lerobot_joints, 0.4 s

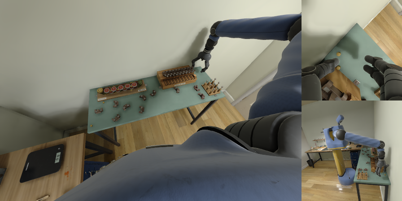R joints 101 62 -124 75 -65 10 -117, 782 -708 857, 5 0 -100, -75 -66 -3, 71, tips 0 -48 177, 15 46 178, -15 46 178. Torso joints 732. Base. Head -16 57. Camera 124 -28 1534, 52 -14 -84, -27 -96 0
{"j1.pos": 100.9, "j2.pos": 62.0, "j3.pos": -123.9, "j4.pos": 75.5, "j5.pos": -65.0, "j6.pos": 9.8, "j7.pos": -116.7, "grip.pos": 47, "thumb_x.pos": 0.0, "thumb_y.pos": -47.8, "thumb_z.pos": 176.6, "index_x.pos": 15.2, "index_y.pos": 46.3, "index_z.pos": 177.8, "middle_x.pos": -15.2, "middle_y.pos": 46.0, "middle_z.pos": 178.3, "t1.pos": 731.9, "forward.pos": 0.0, "left.pos": 0.0, "turn_left.pos": 0.0, "pan.pos": -15.9, "tilt.pos": 57.0}

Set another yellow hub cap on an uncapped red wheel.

{"j1.pos": 99.7, "j2.pos": 61.7, "j3.pos": -123.8, "j4.pos": 75.2, "j5.pos": -63.5, "j6.pos": 9.2, "j7.pos": -119.1, "grip.pos": 47, "thumb_x.pos": 0.0, "thumb_y.pos": -47.2, "thumb_z.pos": 175.8, "index_x.pos": 15.2, "index_y.pos": 46.1, "index_z.pos": 177.9, "middle_x.pos": -15.2, "middle_y.pos": 45.7, "middle_z.pos": 177.5, "t1.pos": 729.9, "forward.pos": 0.0, "left.pos": 0.0, "turn_left.pos": 0.0, "pan.pos": -15.9, "tilt.pos": 57.0}
